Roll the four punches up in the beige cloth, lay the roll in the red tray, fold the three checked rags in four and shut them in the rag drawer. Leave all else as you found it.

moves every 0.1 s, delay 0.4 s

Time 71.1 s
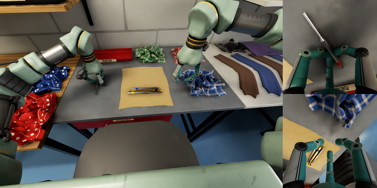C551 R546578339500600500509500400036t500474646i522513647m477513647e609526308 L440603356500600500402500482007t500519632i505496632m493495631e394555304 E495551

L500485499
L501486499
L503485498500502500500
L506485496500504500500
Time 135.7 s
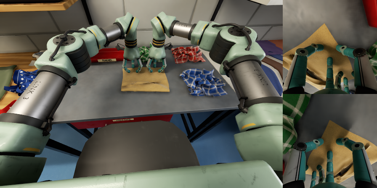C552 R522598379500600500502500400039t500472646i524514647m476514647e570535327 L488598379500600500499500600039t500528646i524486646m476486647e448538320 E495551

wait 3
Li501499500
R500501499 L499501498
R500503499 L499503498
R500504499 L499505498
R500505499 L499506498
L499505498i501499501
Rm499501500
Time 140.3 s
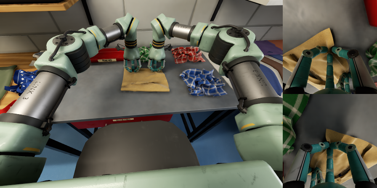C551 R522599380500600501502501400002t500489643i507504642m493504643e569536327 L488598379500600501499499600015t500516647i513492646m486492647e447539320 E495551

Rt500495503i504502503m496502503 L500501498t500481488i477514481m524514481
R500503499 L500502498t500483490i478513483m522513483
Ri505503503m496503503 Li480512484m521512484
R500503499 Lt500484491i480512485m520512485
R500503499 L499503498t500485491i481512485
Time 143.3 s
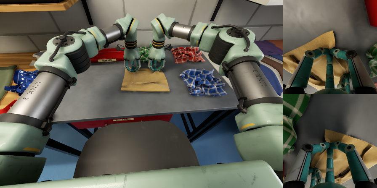C551 R521599380500600501502501400000t500491643i506504643m495503642e569536327 L488599379500600501499499600000t500508644i506496643m493496643e447539320 E495551

R500502498 L499503498
R500498497 L499499498
R500493496500500500500 L499494497500500500500
R501489495501500500500 L499490496501500501500
R501486494 L499486494
R500485492502500500500 L500485493502500500500
R500485491502500500500 L500486492502500500500
R500484491502500499500 L499485491
R500484490502500499500 L499484490502499500500
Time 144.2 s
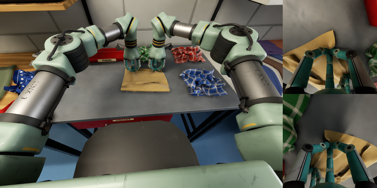C552 R522597378500600501502501400000t500491643i506504643m495503642e571535326 L488597378500600501499499600000t500508644i506496643m493496643e446537319 E495551

R500482489503500500500 L499482489502499500500
R500481487503500500500 L500481487503500500500
R500480486503500500500 L499480485503500500500
R500480484503500500500 L500480484503500500500
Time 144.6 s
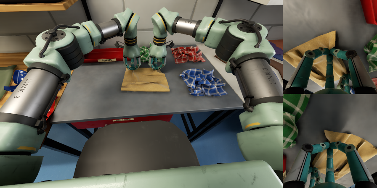C551 R522592376500600503502503400000t500491643i506504643m495503642e573531326 L488592376500600503498497600000t500508644i506496643m494496643e442534319 E495551

R499481483503500500500 L499482483503500500500
R499483482503500500500 L500482482503500500500
R500484482503500500500 L500485481504500500500
R500486481504500500500 L500486480504500500500
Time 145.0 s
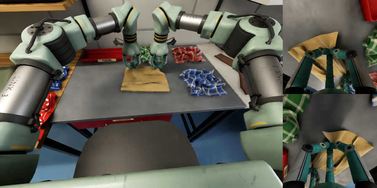C551 R522586372500600507502507400000t500491643i506504643m495503642e577528324 L488586372500600507498493600000t500508644i506496643m494496643e437530318 E495551

R500487479504500500500 L499487479504500500500
R500488478504500500500 L499488478504500500500
R500488476504500500500 L500489476504500500500
R500489475504500500500 L500490475504500500500
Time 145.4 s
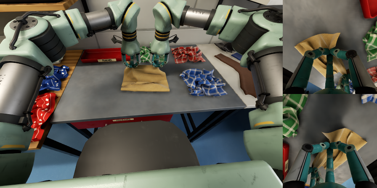C551 R522581367500599511502511401000t500491643i506504643m495503642e581525322 L488581366499599511498489599000t500508644i506496643m494496643e432527317 E495551

R500491473505500500500 L500490474505500500500
R500492474505500500500 L500491474505500500500
R500494481 L500494481
R500496489 L499496489
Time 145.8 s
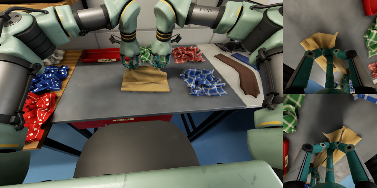C551 R522578360500599516501516401000t500491643i506504643m495503642e586522320 L488578359499599516498484599000t500508644i506496643m494496643e427524315 E495551

hold
hold
hold
hold
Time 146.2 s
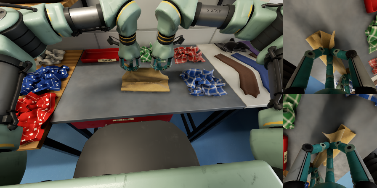C551 R522576353500598520501520402000t500491643i506504642m495503642e589521319 L488576353499598521498479598000t500508644i506496643m494496643e424523314 E495551

hold
hold
L500499499
hold
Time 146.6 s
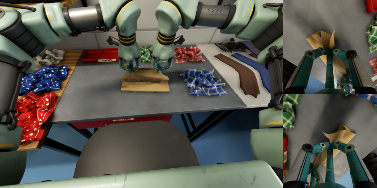C551 R522576353500598520501520402000t500491643i506504642m495503642e589521318 L488576353499598520498480598000t500508644i506496643m494496643e423522314 E495551

hold
hold
hold
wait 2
R500499488502499500500 L500499488502500500500
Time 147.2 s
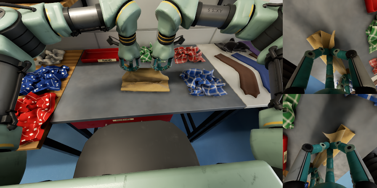C551 R522576353500598520501520402000t500491643i506504642m495503642e589521318 L488576353499598520498480598000t500508644i506496643m494496643e424522314 E495551

R501500477504499500500 L499500478504500500500
R501502469506499500500 L499502469505500500500
R501503467506500500500 L499504467505500500500
R501505469506500500500 L499506469505500500500
R501507471505500500500 L500507471505500500500
R501509473505500500500 L500509473505500500500
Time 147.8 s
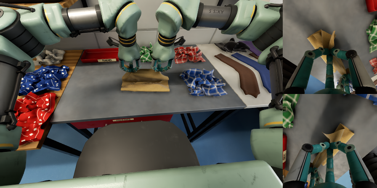C551 R522576349500597522502522403000t500491643i506504642m495503642e591521317 L488576349499597522498478597000t500508644i506496643m494496643e421522313 E495551

R500512474505500500500 L500511474505500500500e497511502
R500514475505500500500 L499515475506500500500
R500517477505500500500 L499517477506500500500
R500518480505500500500 L499518480505500500500
